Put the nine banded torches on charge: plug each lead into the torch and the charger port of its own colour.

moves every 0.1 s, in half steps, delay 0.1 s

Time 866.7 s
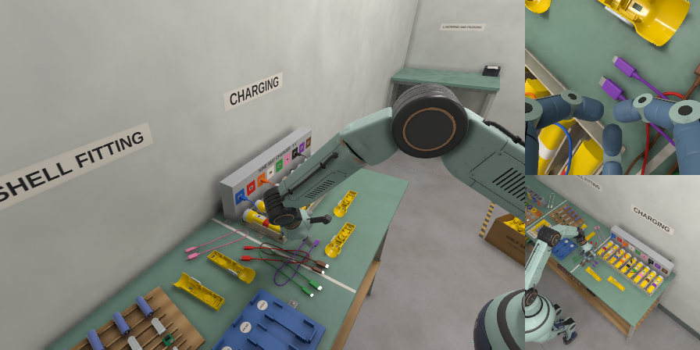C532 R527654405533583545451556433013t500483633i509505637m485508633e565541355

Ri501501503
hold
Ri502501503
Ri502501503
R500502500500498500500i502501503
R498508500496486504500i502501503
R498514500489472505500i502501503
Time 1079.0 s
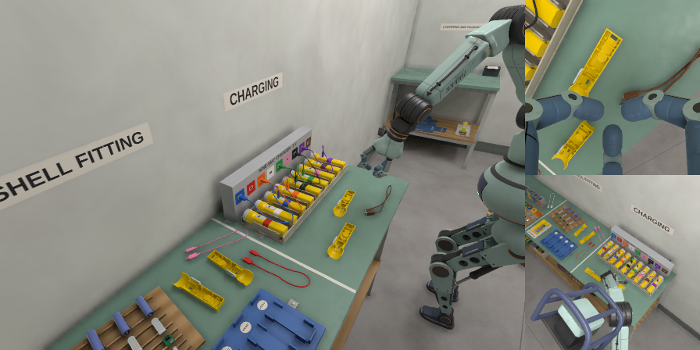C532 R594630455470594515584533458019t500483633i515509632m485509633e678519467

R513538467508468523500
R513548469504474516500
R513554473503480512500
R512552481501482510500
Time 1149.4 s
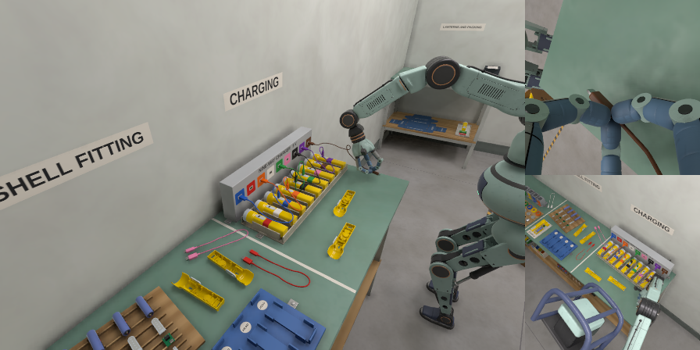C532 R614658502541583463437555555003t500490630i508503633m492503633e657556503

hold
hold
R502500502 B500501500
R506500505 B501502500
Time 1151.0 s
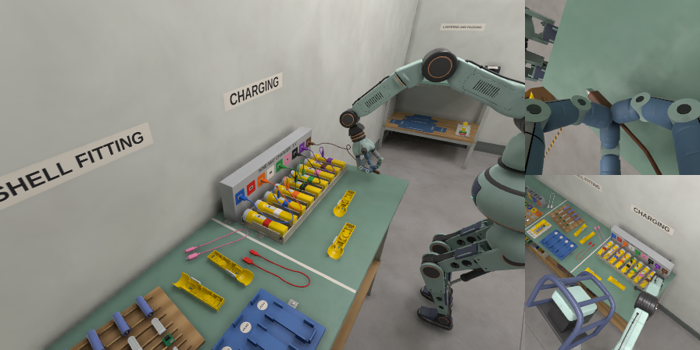C532 R614657502541583463437555555001t500491629i508502633m492502633e650549499

R521500514 B504511501
R517500514500502500500 B503510500
R515500509 B503508500
R509500507 B502506500
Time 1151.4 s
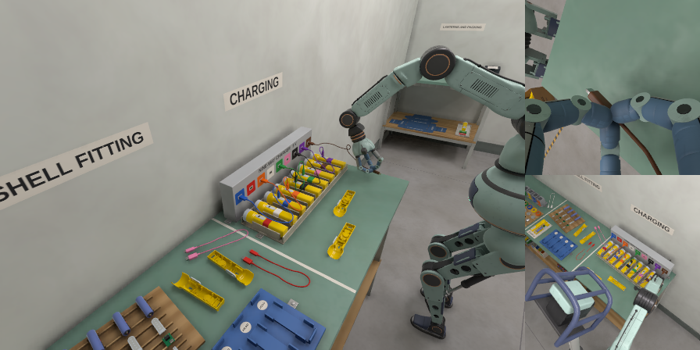C532 R614658502541583463438555555001t500491629i508502633m492502633e648547498

R506500505 B501504500
hold
hold
hold
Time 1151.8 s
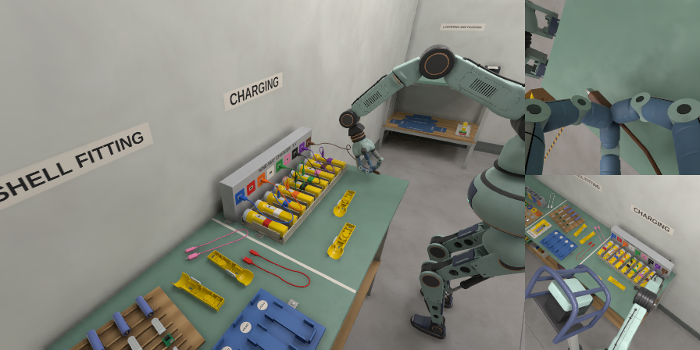C532 R614658501541583463438555556001t500491629i508502633m492502633e647547498

hold
R500500500
hold
hold
R494484501507492509500
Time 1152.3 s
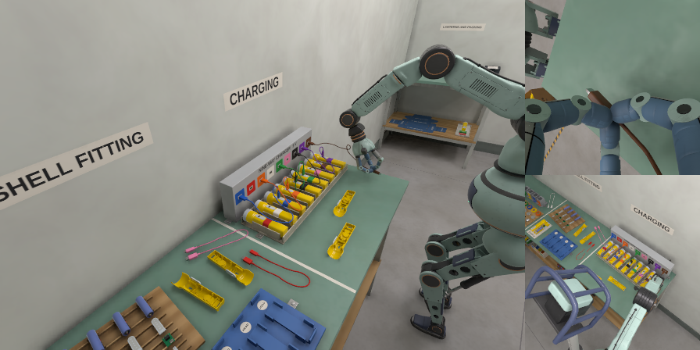C532 R614657501541583463438555556001t500491629i508502633m492502633e647547498

R485468505514484517500
R482454504520476526500
R477448506521466530500
R473444509519458532500
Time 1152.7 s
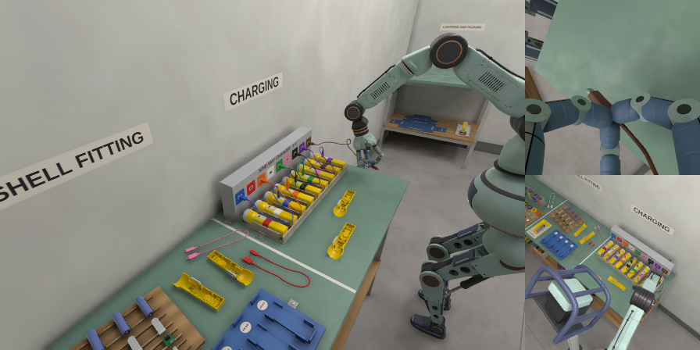C532 R611650503532592478423538551001t500491629i508502633m492502633e651537493

R469444511515452532500
R463446513511448529500
R456454514508446525500
R449464513504444522500
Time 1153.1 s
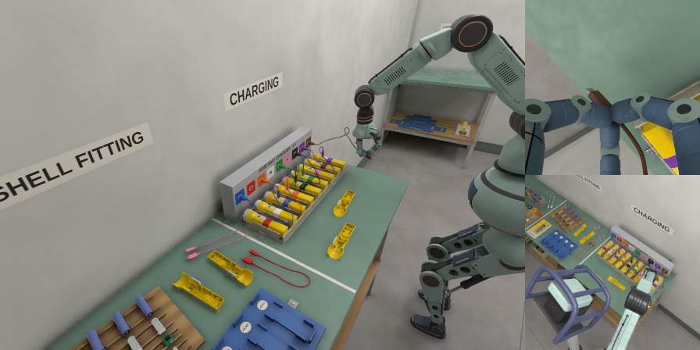C532 R601637506512599498402512515001t500491629i508502633m492502633e660523486

R443472513500442520500
R438482514498440518500
R436490516498440518500
R434498516494442520500
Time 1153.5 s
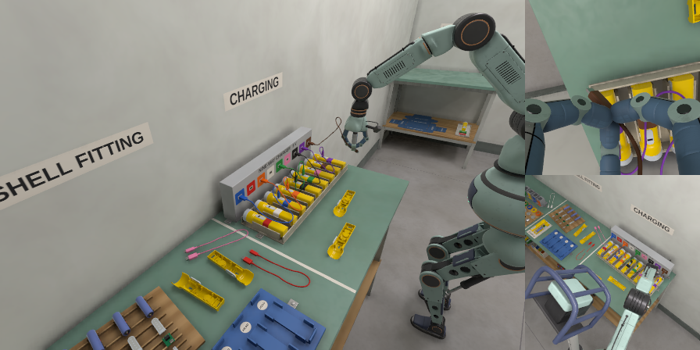C532 R589633509499600499403499475001t500491629i508502633m492502633e660523486

R434502514490444521500t500503499i487495491m513495491
R432506514486444525500i487495490m513495490
R430506515481448526500t500505498i485494489m515494489
R428506515477452528500t500506497i484494487m516494487
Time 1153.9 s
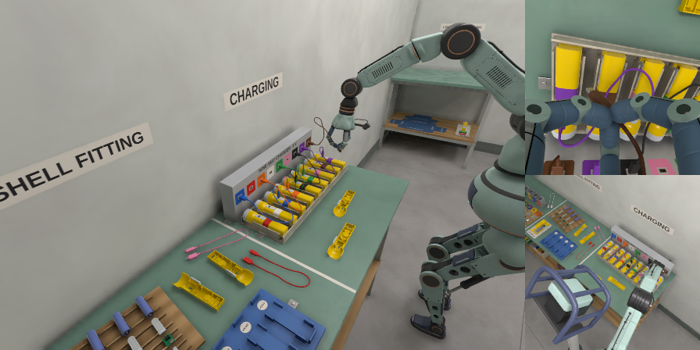C532 R574634512485598487424480439001t500491629i508502633m492502633e655530490

R428508515471456527500
R436518516474466524500
R448528515478478518500
R461540512
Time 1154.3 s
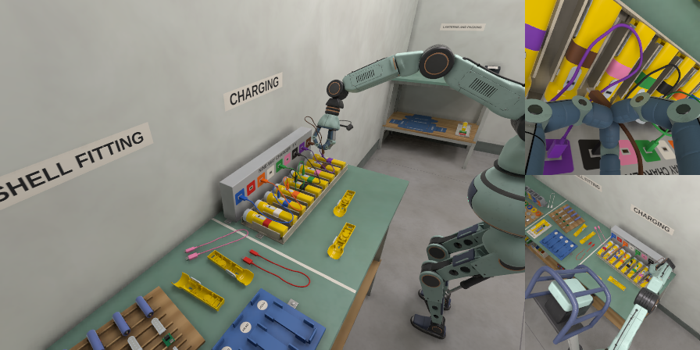C532 R559636514475590463450456426001t500492629i508502633m492502634e648547499

R473546511496498504500
R483540510t500503499i487495491m513496491
R489526509
R496514504
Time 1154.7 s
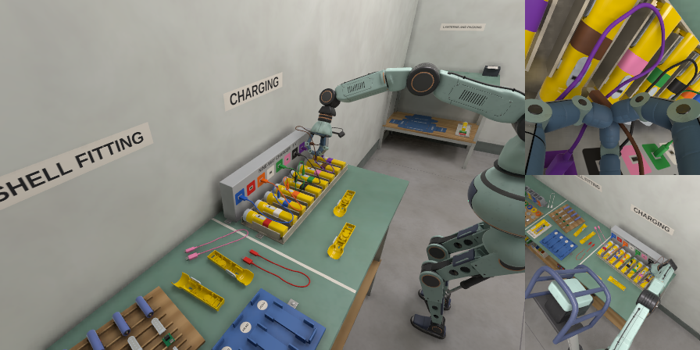C532 R553645517474587459453451426001t500491630i508502634m492502634e643562503

hold
R500500500
hold
hold
R510500505504494496500
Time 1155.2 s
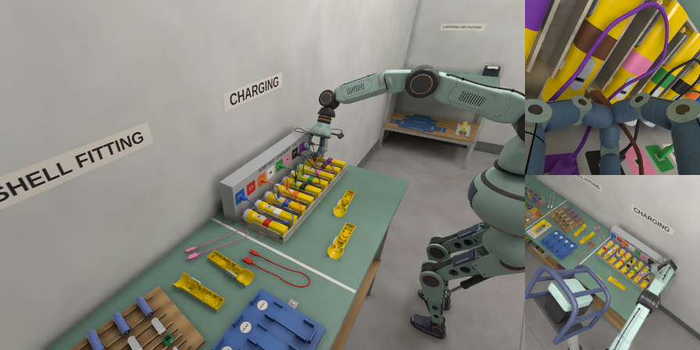C532 R553646517474587459453451426001t500491630i508502634m492502634e642564504

R515500509507488493500
R509502507505490494500
R502506504
R498508500
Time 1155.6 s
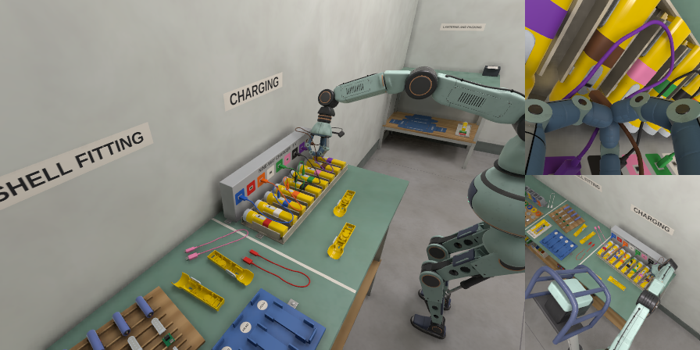C532 R555646518479590461456456422001t500491630i508502634m492502634e642566504

R496510500
R492512497
R492512499
R500512502t500504498i486495490m514495490
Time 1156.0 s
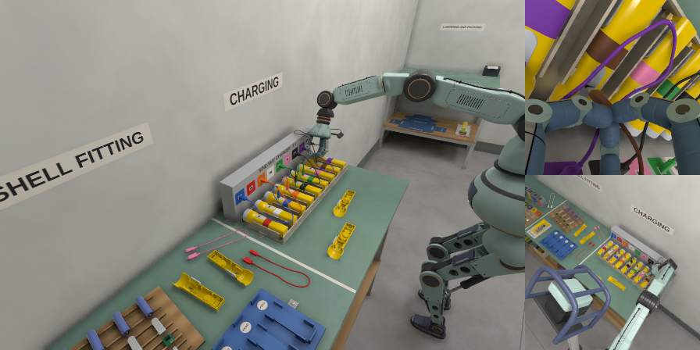C532 R554648518480590461456456422001t500492630i508502634m492502634e641569504

R504512504i485494488m515494488
R504512504t500505497i484493487m517493487
Rt500506497i483492486m517493486
hold
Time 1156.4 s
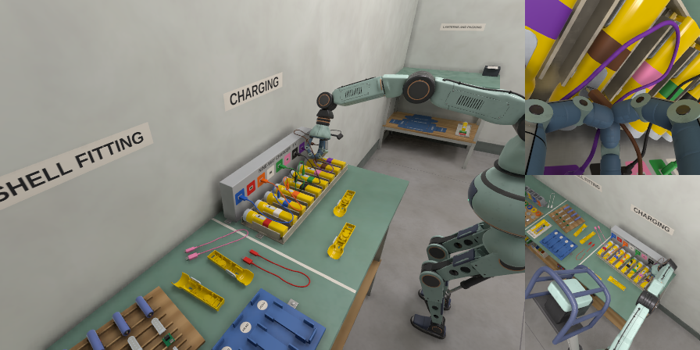C532 R554649518479590461456456422000t500493629i508503634m492503634e641569504

hold
R504506504504500496500
R504506504509500493500
R503506506511500491500
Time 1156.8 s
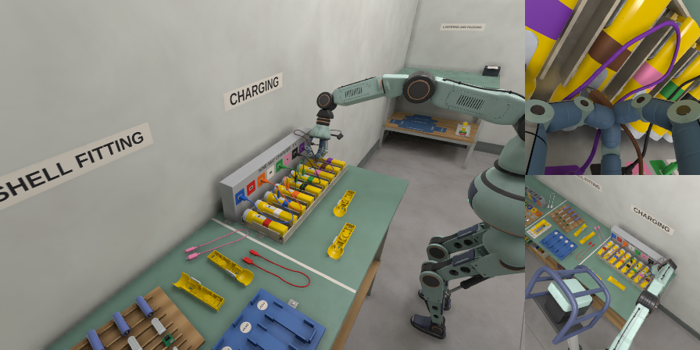C532 R554649518480590462456457421000t500493630i508504634m492503634e641569503

R505504509511500491500
R507504511511500491500
R509506513511500491500m518491486
R509508511511500491500
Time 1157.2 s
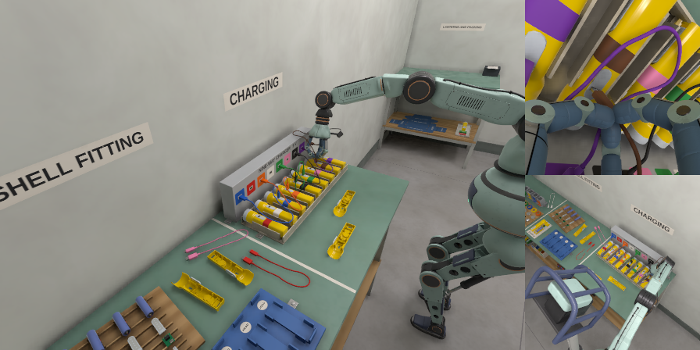C532 R555648519486594469453466418000t500493630i508504634m492503634e640569501

R507508511511500491500
R505510509509500493500
Rt500506496
hold
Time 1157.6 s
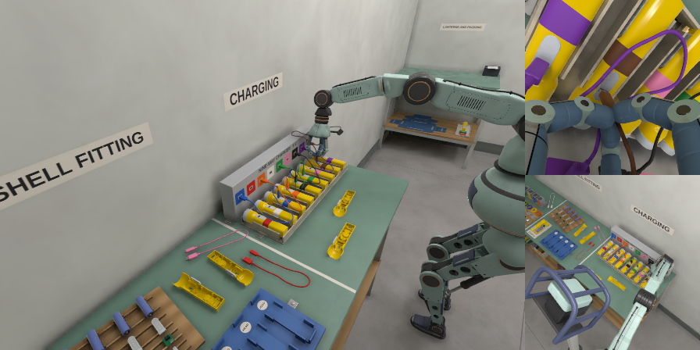C532 R556648521491597477452475416000t500493630i508503634m491503634e639569500

hold
hold
hold
hold
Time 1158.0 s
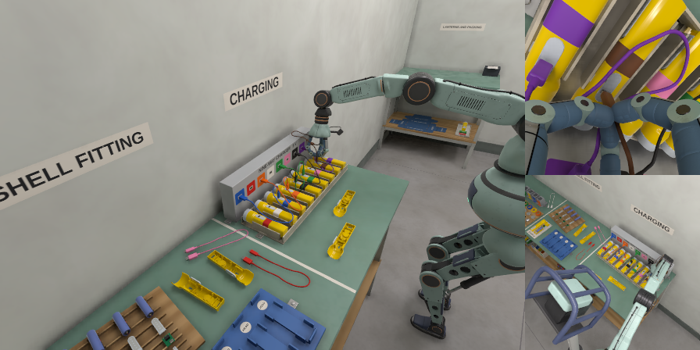C532 R556648521491597477452475416000t500493631i508503634m491502634e639569500

Rt500506495i482492486
hold
R502510502
R504514502
R504518502
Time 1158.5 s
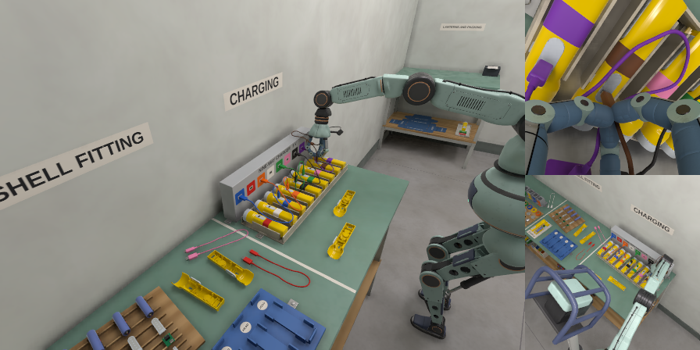C532 R556648521491597477452475416000t500493631i508503634m491502634e639570500

R504520502
R504522502
hold
R502518500
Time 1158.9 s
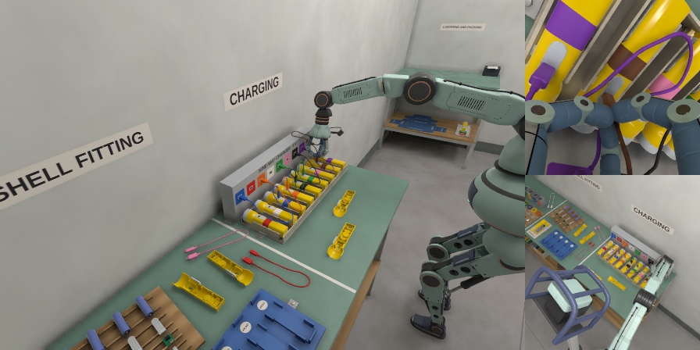C532 R557649522491597477452475416001t500493631i508503634m491502634e639570500

R502512500
R502506500
R502498500
R502494500
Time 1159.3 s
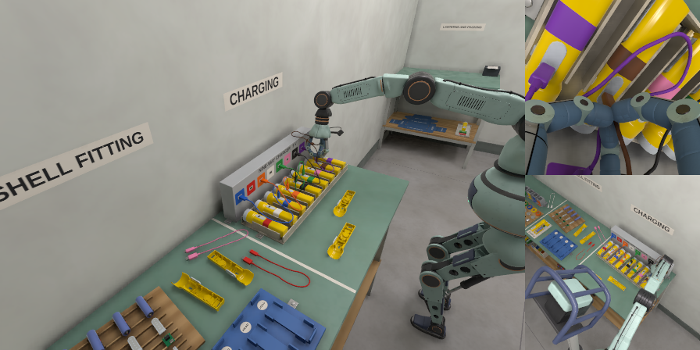C532 R557649522491597477452476416001t500492631i508502634m491502634e639569500

R500494500
Rt500506495i484494488m516494488
Rt500505496i484494489
Ri484494488
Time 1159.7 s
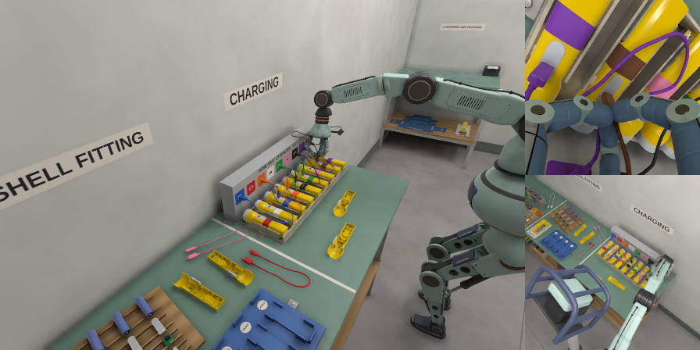C532 R557648521491597477452475416001t500492632i508502634m491501634e639569500

Rt500504496i486495490m514495490
Rt500500498i492498493m508499493
Rt500494500i501504497m499504497
Rt500492501i506507498m494507498
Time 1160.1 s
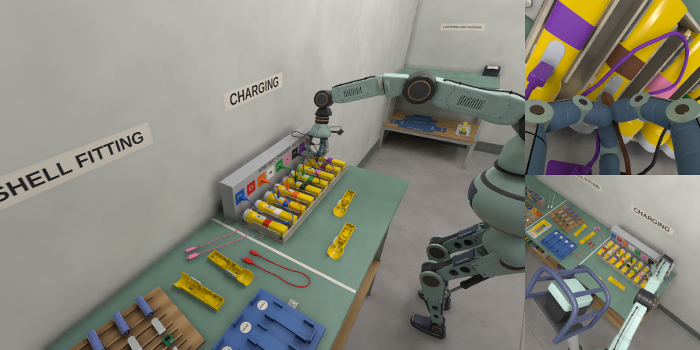C532 R557648521491597477452475416001t500491631i508502634m491501634e639569500

Rt500492502i507507499m494507499
Rt500494501i506505500m494505500
Rt500496501i503502500m495504500
hold
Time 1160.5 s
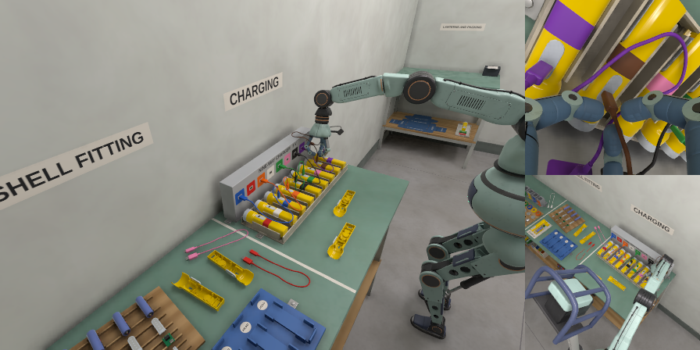C532 R557648521491597477452476416019t500482633i515509632m486509632e639569500

R502492502i499500500
R503470506t500502499i499499499m500499499
R511446509502496498500t500506497i494496497m506495497
R526432502513482493500t500510495i490494494m511493494
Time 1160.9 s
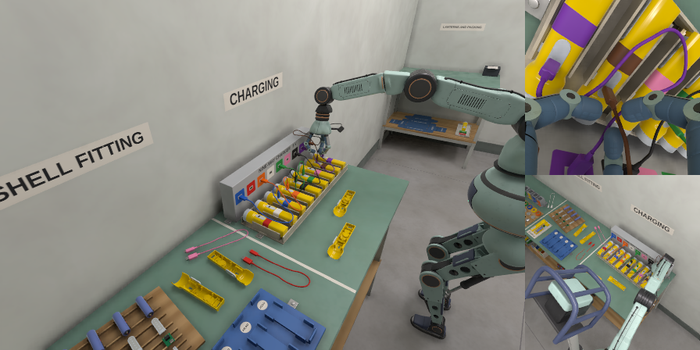C532 R557643522491597477452476416020t500482632i515509632m484510631e640567500

R533424491523468490500t500509495i489494493m512493493
R530426477529456491500t500496502i505503503m497502503
R521436466531448493500
R502446454531442495500m493504505
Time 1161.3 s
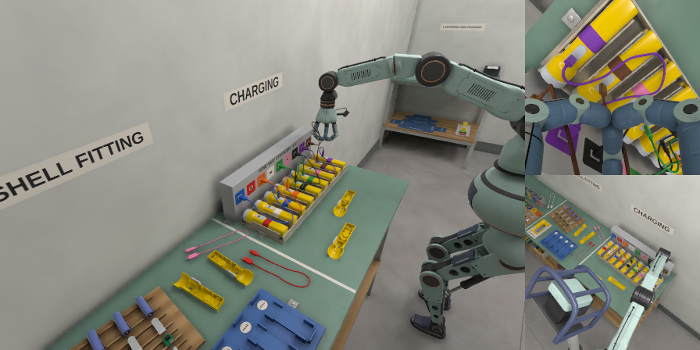C532 R564628520501600494476494403008t500487630i510505629m490506629e643552494

R485456446530442497500i503502502m496502503
R473464443530442501500t500499501m497502502
R467468441529442507500
R466464436529442513500
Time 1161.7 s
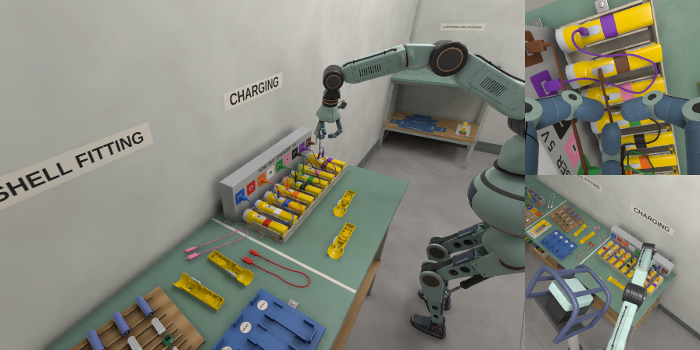C532 R560620510498598519524519405016t500483633i515508632m487506632e645539480

R465458428531444517500m496505502
R468462433530450519500m497504501
R473476447526458519500m500500499
R476478456522468518500m501499499
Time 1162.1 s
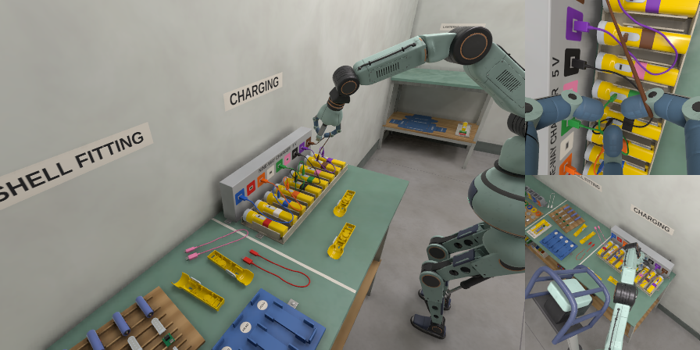C532 R552613497475590535553543427021t500483633i519507635m484510633e650529470

R480476456519476516500i495502498
R486478460513486511500i492502496
R491482469509492509500i489501494
R496486480i486501493
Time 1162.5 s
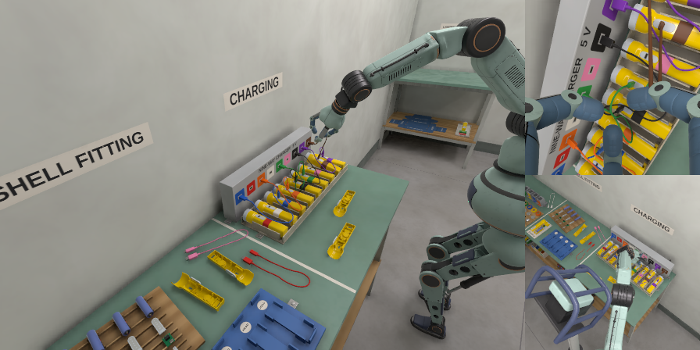C532 R549610492462584539558555439024t500483633i524509637m485509633e653525467

Ri490500494
Ri499499500
Ri503499502
hold
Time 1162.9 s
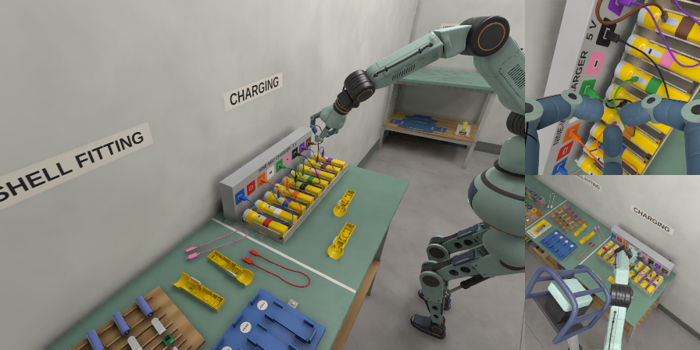C532 R548608489461583540557556440018t500483633i513509632m485509633e654525466

hold
R502500502
hold
hold
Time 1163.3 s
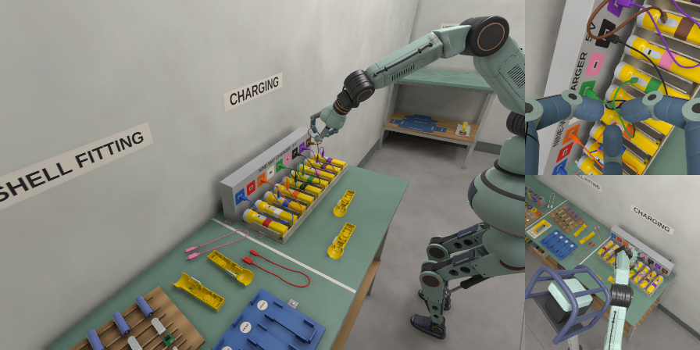C532 R549608490461583541557556440018t500483633i514509632m485509633e654525466

hold
hold
hold
B500502500
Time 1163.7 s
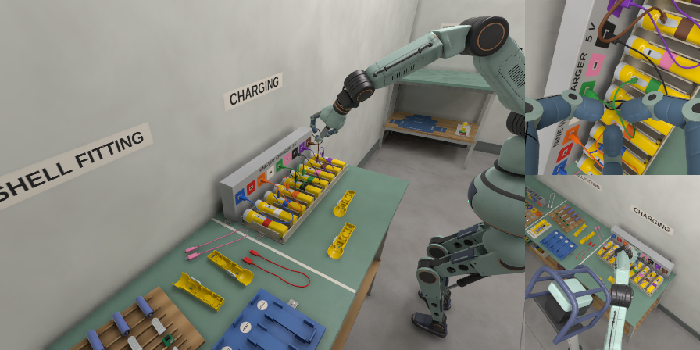C532 R549608490461583541557556440018t500483633i514509632m485509633e654525466

B500505501
B500508502
B500512503
B501516504
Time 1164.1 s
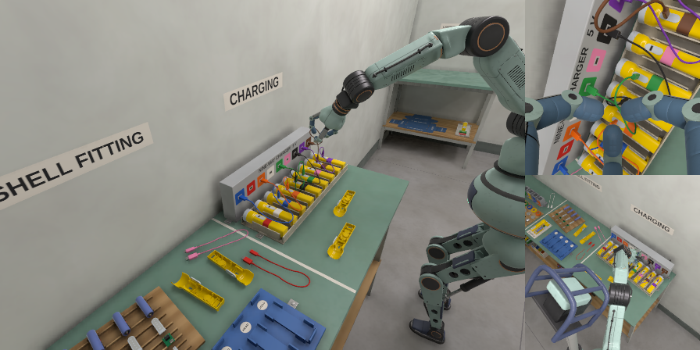C532 R547608487461583540557556440018t500483633i514509632m485509633e653525464

B501519505
B500521506
B500524506
B501527507
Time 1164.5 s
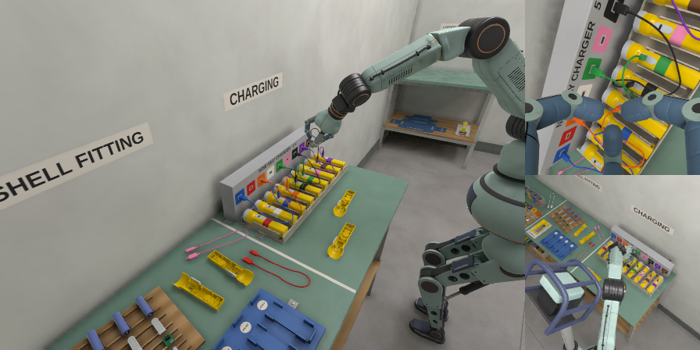C532 R541608477461583540558556441018t500483633i514509632m485509633e648525457

B501530507
B501532508
B500533509
B500535509
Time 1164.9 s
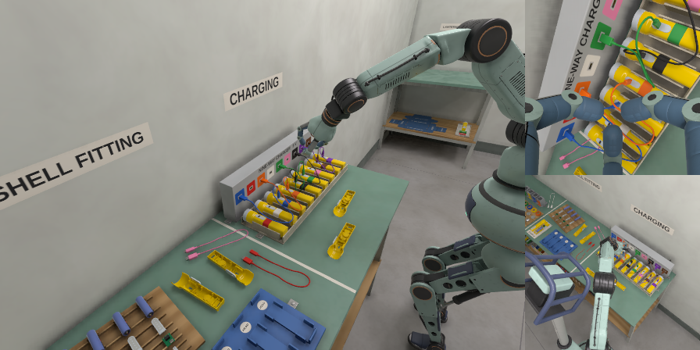C532 R533608463460583539560556443018t500483633i514509632m485509633e640525445

B501536509
B501538509
B501538510
B501538510
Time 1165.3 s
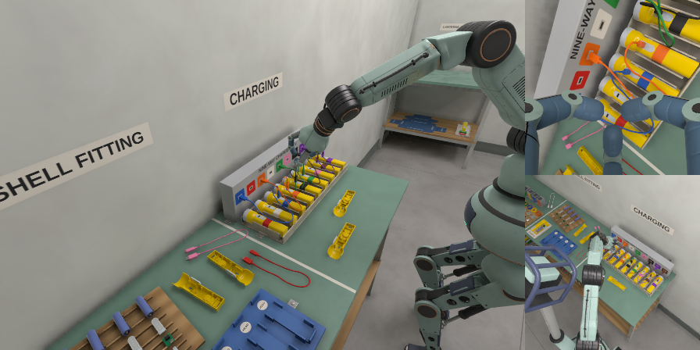C532 R523608445459583538561556444018t500483633i514509632m485509633e631525430

B501538510
B500538509
B500537509
B501536509
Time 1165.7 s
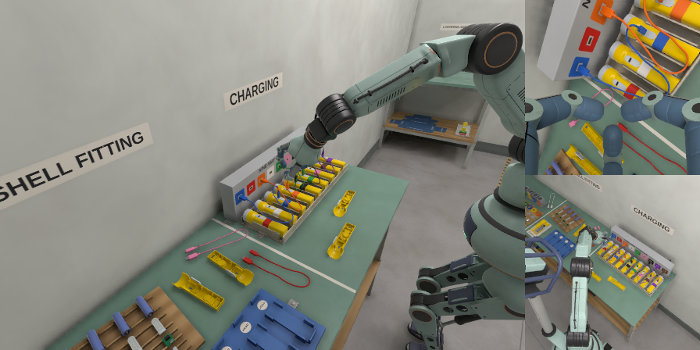C532 R513608425457583536563556446018t500483633i514509632m485509633e622525414

B501535509
B501534509
B501532508
B500529507
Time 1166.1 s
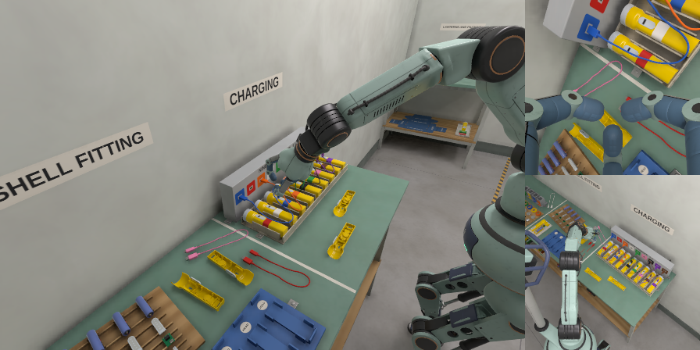C532 R504608405456583535565556448018t500483633i514509632m485509633e612525396

B500526507
B501524506
B501521505
B500519505
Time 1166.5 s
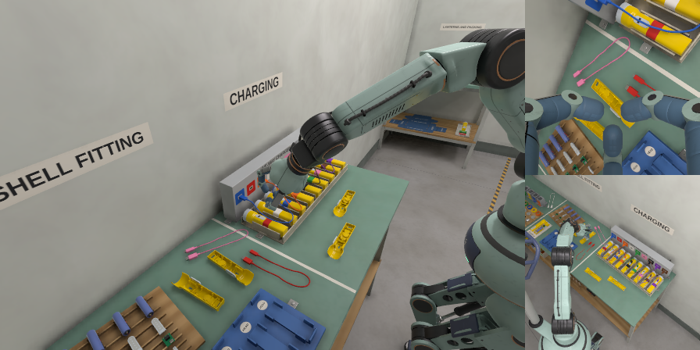C532 R499608393456583534565556449018t500483633i514509632m485509633e607525385

B500515504
B500512503
B500508502
B500505501
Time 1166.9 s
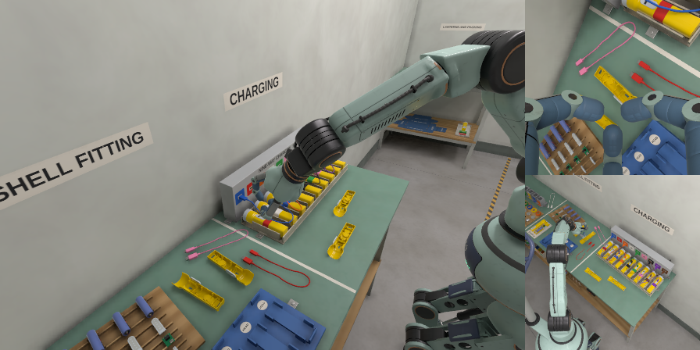C532 R497608386455583534566556450018t500483633i514509632m485509633e604525381

hold
hold
hold
R494524501
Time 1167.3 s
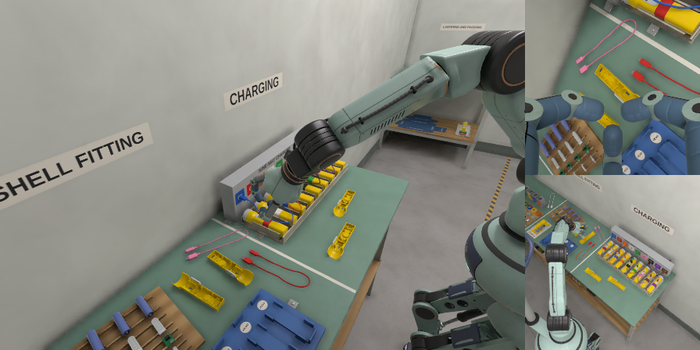C532 R496608386455583534566556450018t500483633i514509632m485509633e604525379

R488552503
R482576504
R479590506
R477602508
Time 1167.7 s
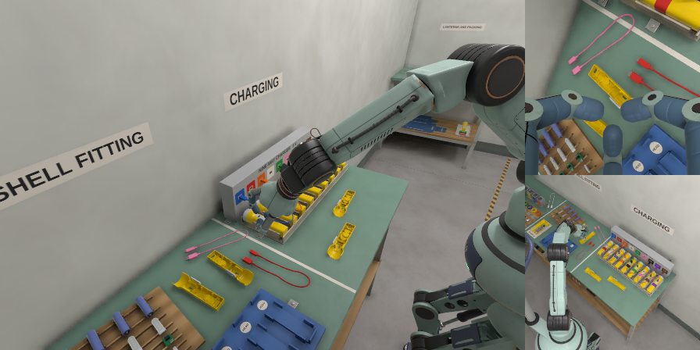C532 R493621386455583534566556450018t500483633i514509632m485509633e599530379

R477610508
R477602506
R479592506
R482578504
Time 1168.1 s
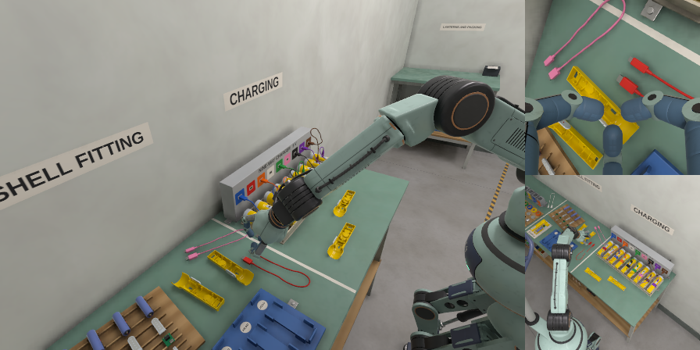C532 R488644388456583534566556450018t500483633i514509632m485509633e590544379

R485562505
R492544503
R496528502
R498514502
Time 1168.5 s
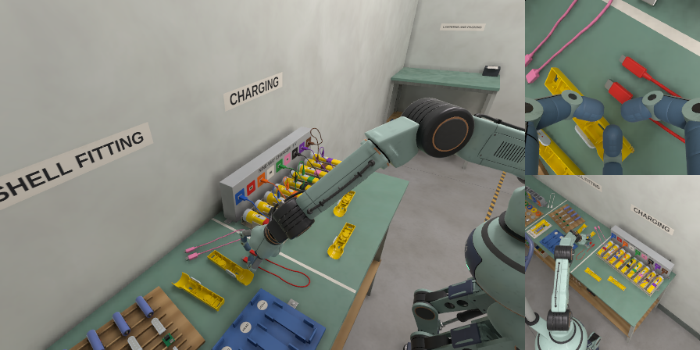C532 R486656389456583534566556450018t500483633i514509632m485509633e585555378

hold
R500500500
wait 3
R498500498
hold
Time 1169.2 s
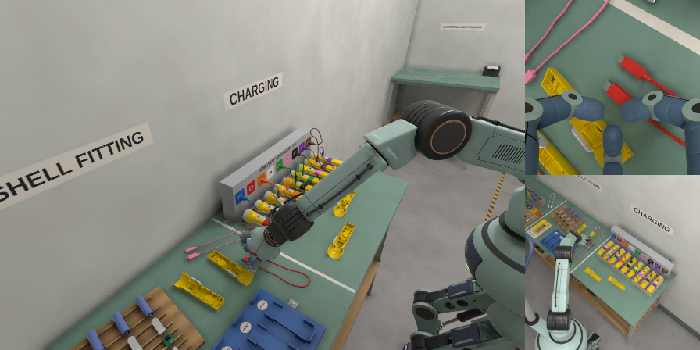C532 R485657389455583534566556450018t500483633i514509632m485509633e584556378

hold
hold
Rt500506503
hold
Rt500506502
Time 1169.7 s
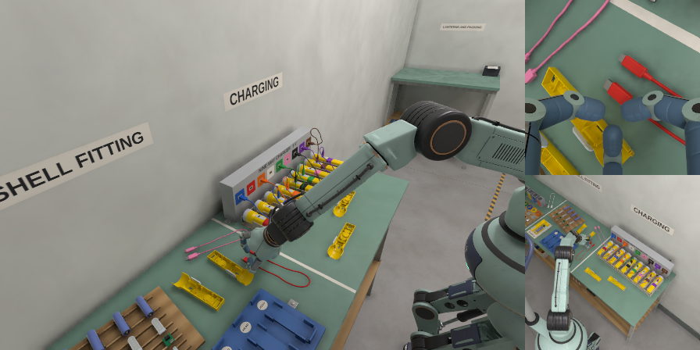C532 R485657389455583534566556450016t500486635i514509632m485509633e584556378

Rt500503501
hold
Rt500500501
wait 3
R508502499495500493500
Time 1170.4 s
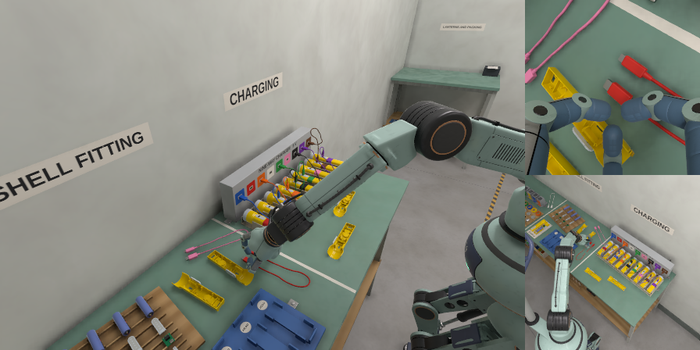C532 R485657389455583534566556450014t500490637i514509632m485509633e584556378

R516504500489500485500
R522506500482498476500
R526508498477498468500
R528510497473498463500
